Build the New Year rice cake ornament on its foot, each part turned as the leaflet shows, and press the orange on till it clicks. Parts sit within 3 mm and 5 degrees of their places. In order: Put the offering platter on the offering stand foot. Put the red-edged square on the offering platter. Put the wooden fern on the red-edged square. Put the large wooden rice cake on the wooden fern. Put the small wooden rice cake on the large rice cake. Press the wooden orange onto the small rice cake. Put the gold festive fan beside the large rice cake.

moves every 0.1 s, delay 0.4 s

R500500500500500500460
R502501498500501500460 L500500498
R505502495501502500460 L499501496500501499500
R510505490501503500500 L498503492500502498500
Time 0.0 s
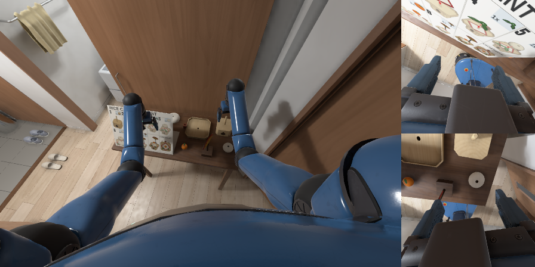C558 R540671379500600500599500516094e548636303 L425680366500600500599500516094e438634288

R515508485502505500500 L497505487500502497500
R522512478502508500460 L495507481500503496500
R528515473502511500460 L494509476499505496500
R531517470500511500473 L493511472499506495500
R532518468498511500500 L492513469500506493500
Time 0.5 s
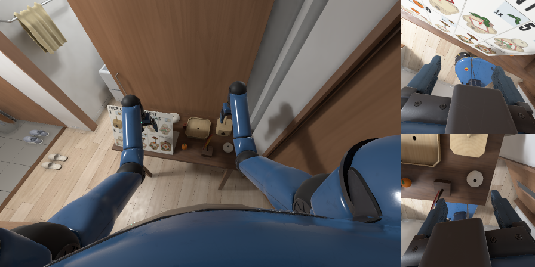C558 R543673376500600501599500512073e549638300 L425681364502600500599498514094e437635287

R532518468498512500500 L492514468500506493500
R532518468498512500500 L492514468499506493500
R531518468498512500500 L492513469500506493500
R531518469499512500500 L492511472500505494500
R529516472500510500500 L494510476500505495500
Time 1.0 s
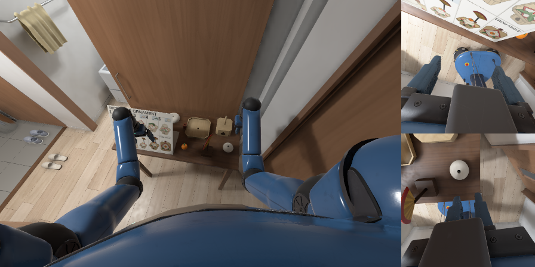C558 R559682361500600502600500492024e554645285 L421687349513599499599488504094e435641276

R524514477500508500500 L495508481500504496500
R518510483500507499500 L497506487500502498500
R511506489499504499500 L498503493500501499500
R505503495499502500500 L499502496500501499500
R502501499500501500500
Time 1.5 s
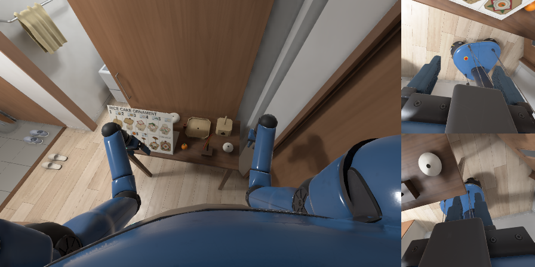C558 R576691344499600501596501471024e557650270 L417694334524597497597476494094e434646264

hold
hold
hold
B501501500
B503502501
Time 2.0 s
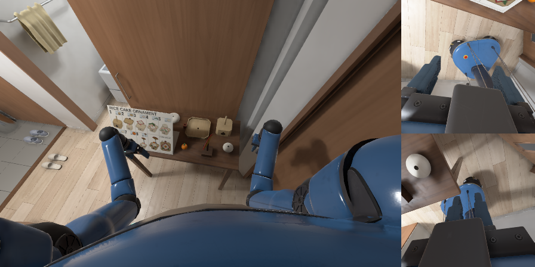C558 R580694340500600500594500465024e557650265 L416695331526597497596474492094e435647260

B506504502
B510506503
B513508503
B516510504
B519512505
L499500500 B522514506
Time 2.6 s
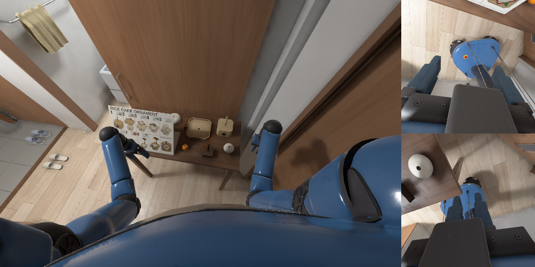C558 R580694341500600500594501465024e557650266 L416695331525597497596474492094e434647261

B524515506
B527517507
B529518508
B531520508
B532521508
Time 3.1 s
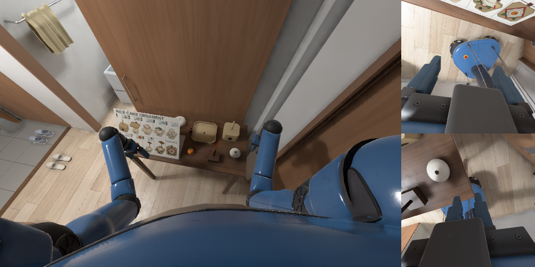C558 R580694340500600500594500465024e558650264 L416695331526597497596474492094e435647260

B534522509
B536522510
B537523510
B537524509
B538524509
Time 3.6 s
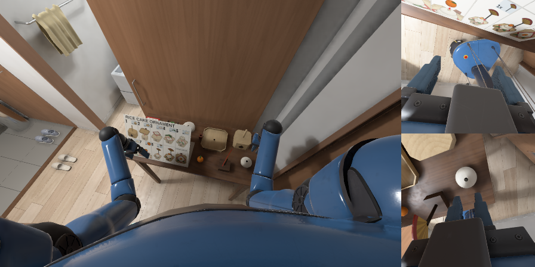C558 R580694340500600500594500465024e558650264 L416695331526597497596474492094e436647259

B538524510
B538524511
B538524510
B537524510
B536523510
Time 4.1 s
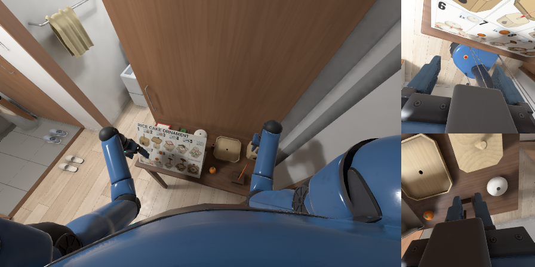C558 R580694340500600500594500465024e559650263 L416695331526597497596474492094e436647259

B535522509
B534521508
B533521508
B531519508
B529518508
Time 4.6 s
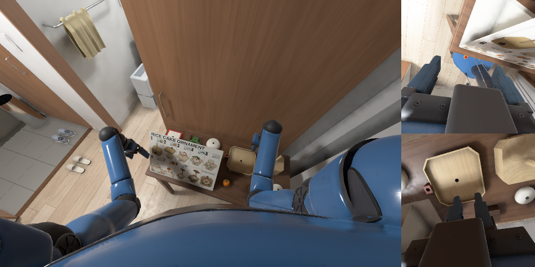C558 R580694340500600500594500465024e559650263 L416695331526597497596474492094e436647259

B526517507
B524515506
B521513506
B518512505
B515510504
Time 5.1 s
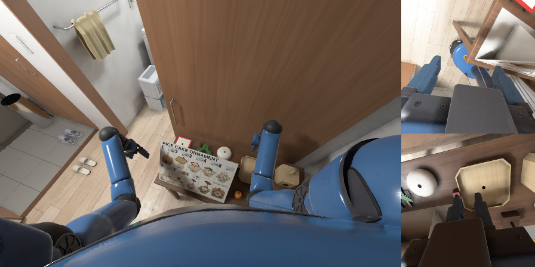C558 R580694340500600500594500465024e558650264 L416695331526597497596474492094e436647259

B512507503
B509506503
B506504502
B503502501
hold
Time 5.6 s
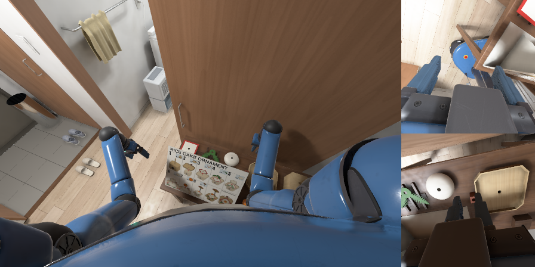C558 R580694340500600500594500465024e558650264 L416695331526597497596474492094e435647260

hold
hold
hold
hold
R504503496
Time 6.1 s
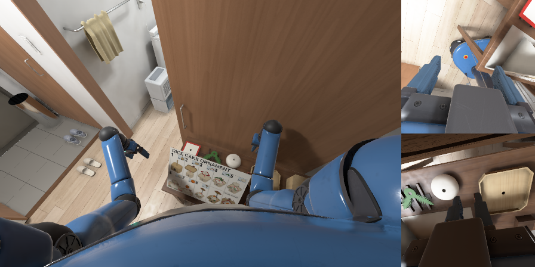C558 R580694340500600500594500465024e557650265 L416695331526597497596474492094e435647260

R510507489
R518513480
R526518473
R531522469
R533524466
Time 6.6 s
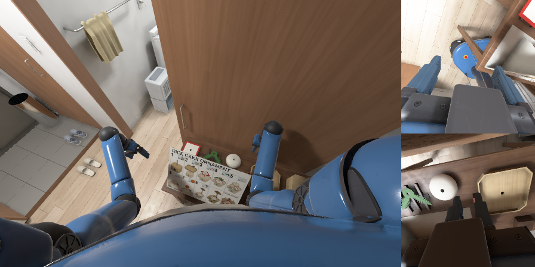C558 R582695339500600500594500465024e557650265 L416695331526597497596474492094e435647260

R534524466
R534525466
R534525465
R534524466
R532522468
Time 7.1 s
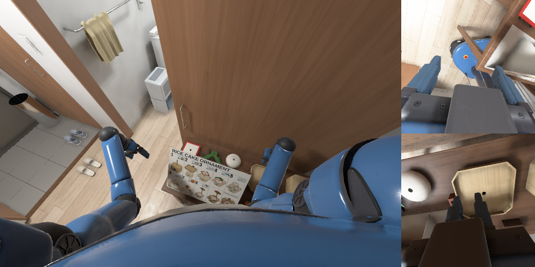C558 R597706323499600500594501465024e555651257 L416695331526597497596474492094e434647261

R529520471
R521514479
R513508488
R506504495
hold
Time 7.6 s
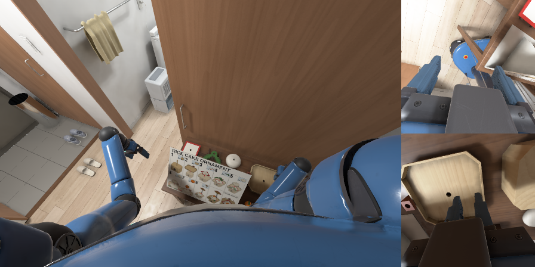C558 R615719305499600500594501465024e554651254 L416695331526597497596474492094e434647261

hold
hold
R500505500
R501512500500500499500
R501519501
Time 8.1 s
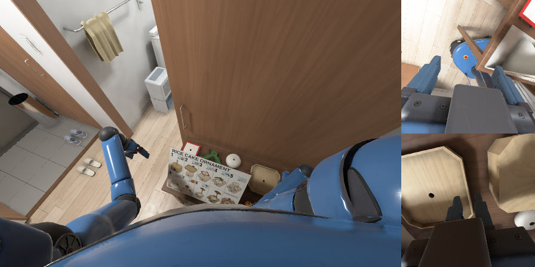C558 R620723300500600500594500465024e556651255 L416695331526597497596474492094e435647261

R500522501
R500518501500499500500
R500511500
R500505500
hold
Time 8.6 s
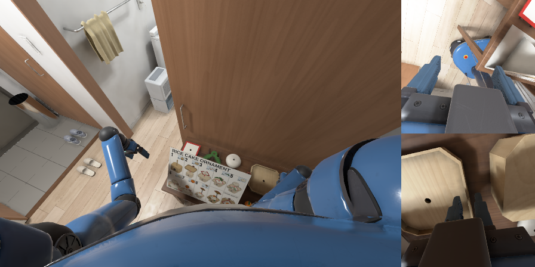C558 R620729300500600500594500465024e556651255 L416695331526597497596474492094e434647261

hold
R500500500500500500476
hold
hold
hold
hold
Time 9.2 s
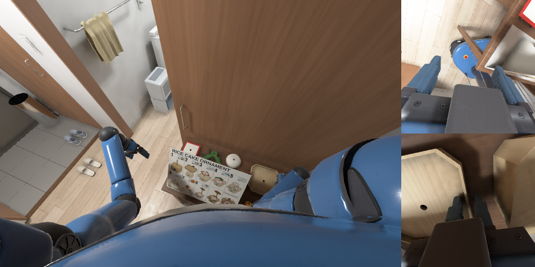C558 R620734301500600500594500466024e558651256 L416695331526597497596474492094e435647261

hold
hold
hold
R500494499
R500487499500501500500
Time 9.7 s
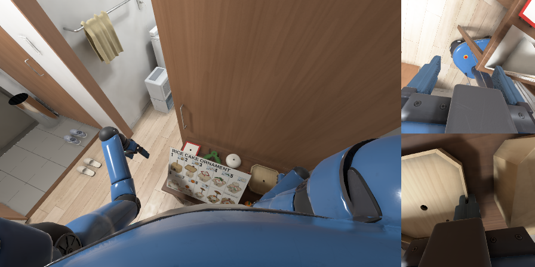C558 R620734300500600500594500466003e558651256 L416695331526597497596474492094e434647261

R502478499500503500500
R505470499500506500500
R508462499500510500500
R509458499500512500500
R510456498500513501500
R510457498500514501500
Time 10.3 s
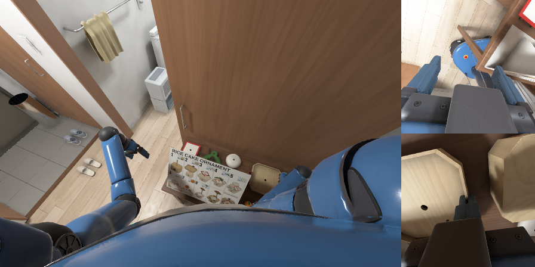C558 R621727300501600500593499463003e557651255 L416695331526597497596474492094e434647261

R509463499500513500500
R506471500500510500500
R504480500500506501500
R503488500500504501500
R501495500
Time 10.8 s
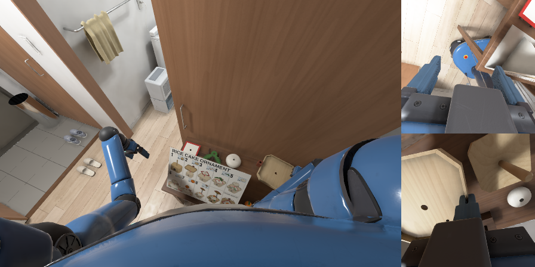C558 R626703299501600500581499442003e558651256 L416695331526597497596474492094e434647261

hold
hold
R501496498500502500500
R502492495500504500500
R504488491500508500500
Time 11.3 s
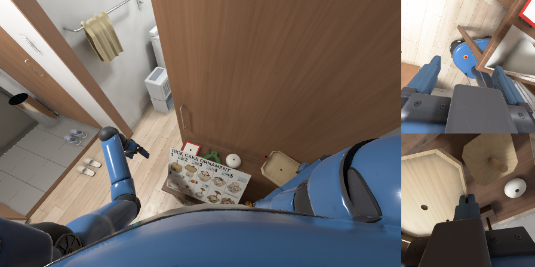C558 R628696299501600500576499434003e561651258 L416695331526597497596474492094e434647261

R506485488500512501500
R507485486500515501500
R507489484500517500500
R507492485500518500500
R506495485500518500500
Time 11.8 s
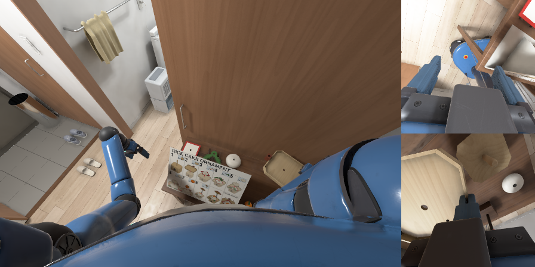C558 R629693297501600499571499429003e561651257 L416695331526597497596474492094e434647261

R506497486500518500500
R505498487500517500500
R505499488500517500500
R505500489500518500500
R505500490501518500500
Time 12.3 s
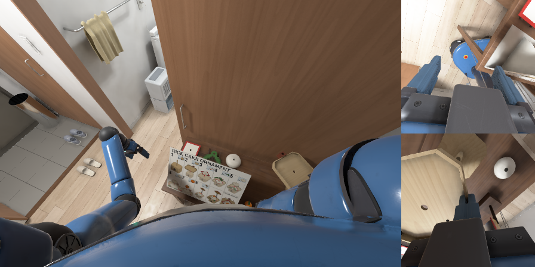C558 R633688289500600499544499410003e563651257 L416695331526597497596474492094e434647261

R505499490501517500500
R505499491500517500500
R504499492500517500500
R504500493500517500500
R505500495500517500500
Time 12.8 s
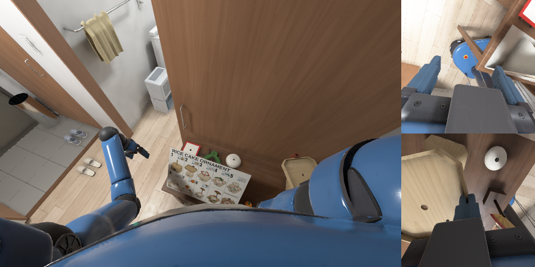C558 R636687282500600499508499400003e563651256 L416695331526597497596474492094e434647261

R505502496501516500500
R504505496501513500500
R502508498500507500500
R501510500500503500500
R500511500
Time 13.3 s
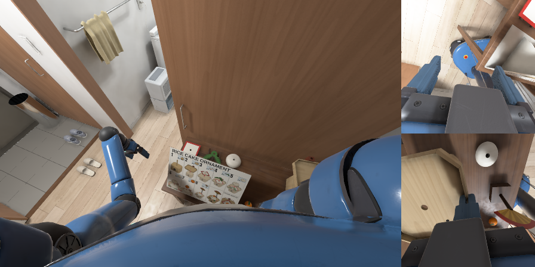C558 R638687278500600499478499402003e565651256 L416695331526597497596474492094e434647261

R500510500
R499508500
R499506500
R499504500
R500501500
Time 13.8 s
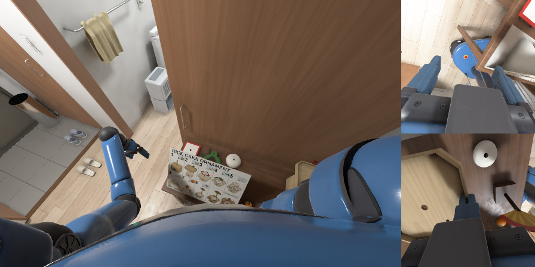C558 R639693277499600499465499406003e565651256 L416695331526597497596474492094e434647261

hold
hold
R500505500
R500513500
R500522500
R500530501
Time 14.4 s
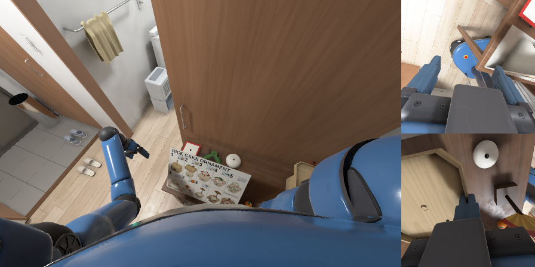C558 R639695277499600499465499406003e564651256 L416695331526597497596474492094e434647261

R500531501
R500528501501500499500
R499521500
R499514500
R497507499
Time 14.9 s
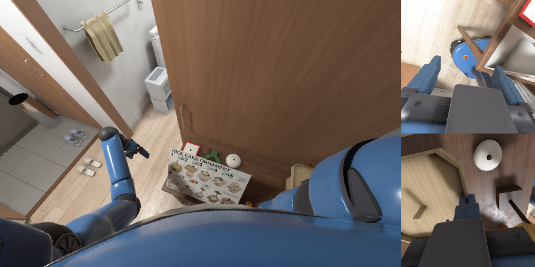C558 R640703277499600499465499406003e563651256 L416695331526597497596474492094e434647261

R494503498
R490501497
R488500496
R488500496
R488499496
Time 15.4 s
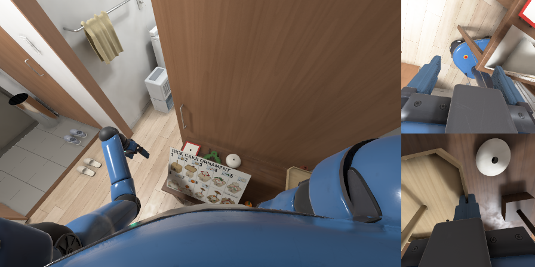C558 R639716277500600499464499407003e562651255 L416695331526597497596474492094e434647261

R489499497
R492499498
R495500498
R498500499500500500521
hold
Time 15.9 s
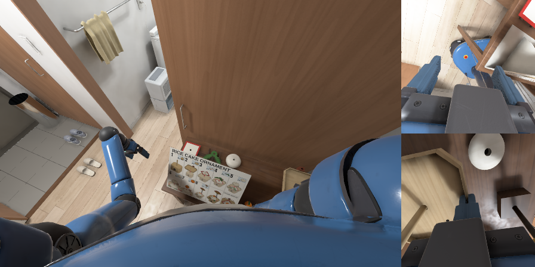C558 R633716276500600500465500406003e557651254 L416695331526597497596474492094e434647261

hold
hold
hold
hold
hold
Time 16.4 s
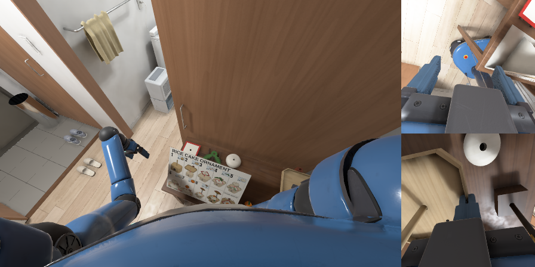C558 R631716275500600499464500407004e554651253 L416695331526597497596474492094e434647261

hold
R500494500 L502501501
R500486500500500500476 L504503503501500500500
R497477502500499500500 L506505507502501500500
R494471506500497500500 L510507510503502500500
R485473515499494501500 L514510514505502500500
R475480524498490501500 L517513517506502500500
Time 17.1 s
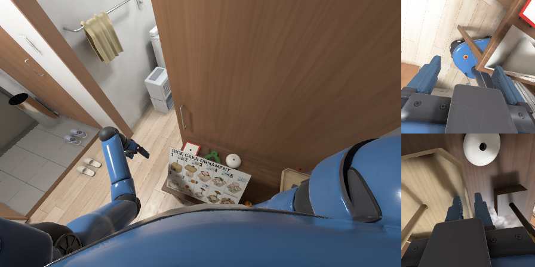C558 R631715275500600500465500406024e554651253 L416695331526597497596474492094e435647261

R468490531499487501500 L519515520506503500500
R463498535499486502500 L521516522507503500500
R461502536499485502500 L522516522508503501500
R461504535499484502500 L522516521508503501500
R461505534499484502500 L522516521507503500500
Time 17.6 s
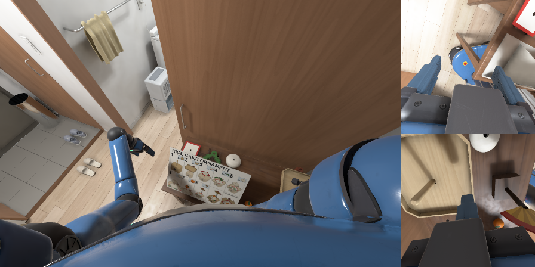C558 R624702281500600498474498404000e551651252 L423700338525597503596475487094e436647261

R460505534499485502500 L522516522507502500500
R459505533499485502500 L522516523508502501500
R458505532499484502500 L522516522508503501500
R457505532500484503500 L522516522507503501500
R457505531500485503500 L522516522507503501500
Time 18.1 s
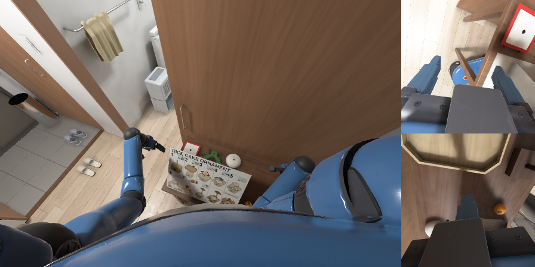C558 R604702300499600495502495400000e548651248 L435709350525596514595478478094e439646264

R457505529499485503500 L521515521508503501500
R455505528499484503500 L520514520507502501500
R455504527500484503500 L517511517506502501500
R454504526500484503500 L513509514505502501500
R453505525499485503500 L509507509503501500500
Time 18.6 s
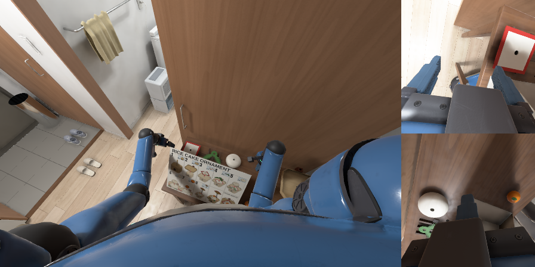C558 R580705318498600492531493405000e551651249 L447719362524594525594483471094e442644271

R453504524499485503500 L506504506502501500500
R452504523499485503500 L504502503
R451504521499485504500 L502501501501500500500
R451504520500485504500
R451505519500484504500
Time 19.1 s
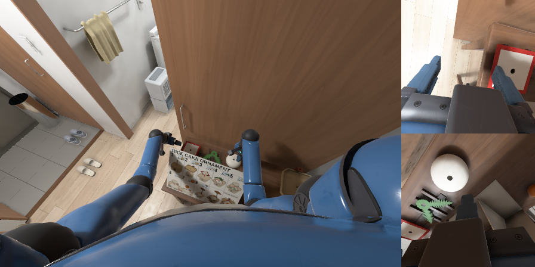C558 R555708332497599489558493419000e553651259 L456725371524591533593488466094e444641277

R450505518499484504500
R450505517499485503500
R453509516500486503500
R457515515500487504500
R465522512500490503500
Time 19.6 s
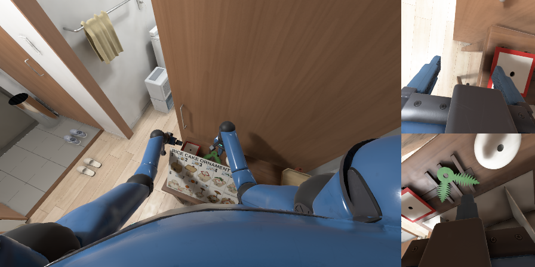C558 R529710344495599486580495440000e548649274 L457726372524591534593489465094e445641278

R476526508500493502500
R487523504
R495516502501499501500
R499508500
hold
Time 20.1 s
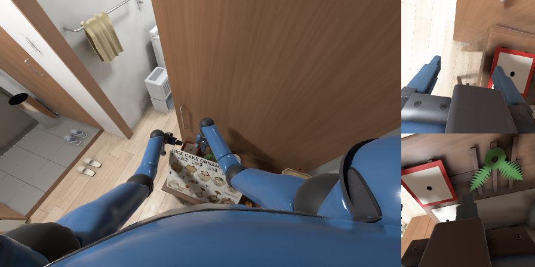C558 R504717352495598483592499462000e538642289 L457726372524591534593489465094e445641278

L500499500
hold
R500501500 L500501500
R500506501 L500506501
R500512501 L500512501
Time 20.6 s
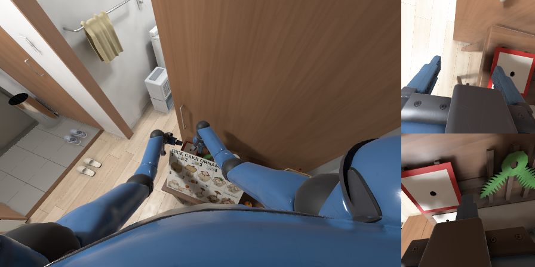C558 R501725353494598483594500465000e535640294 L457726372524591534593489465094e445641278

R500518501 L500518501
R500521501 L500521501
R499516501 L501515501
R497508501 L502508499
R496502501500500500500 L503502498
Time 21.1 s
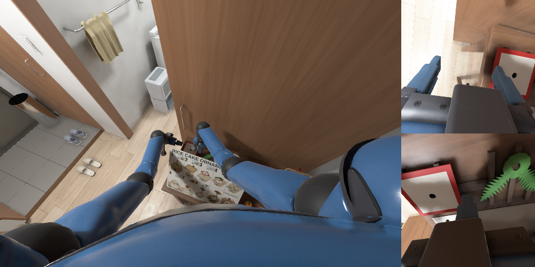C558 R501728353494598483594500465000e534639296 L457729372524591535593488465094e445639280

R496499501 L504500497
R497499501 L504499497
R498500501 L503500498
R498500501
hold
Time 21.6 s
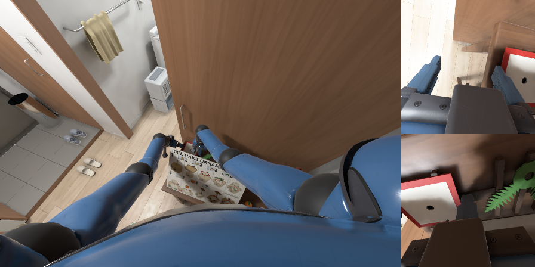C558 R500735353494598483594500465000e531634302 L458736372524591534593488465094e445635287

hold
R499496501 L502497499
R499491501 L502492499
R498485501 L502486499
R499482500 L502482499
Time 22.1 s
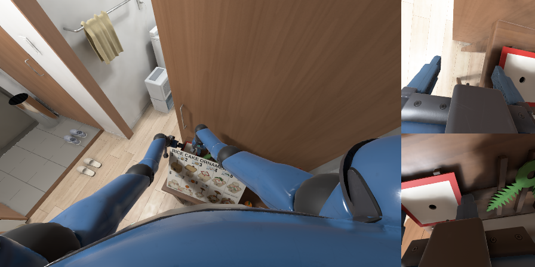C558 R499735354494598483594499465000e530632304 L458735372524591535593489465093e445636286

R499483500500500501500 L502484499
R499488500 L502489499
R499494501 L501494499
hold
hold
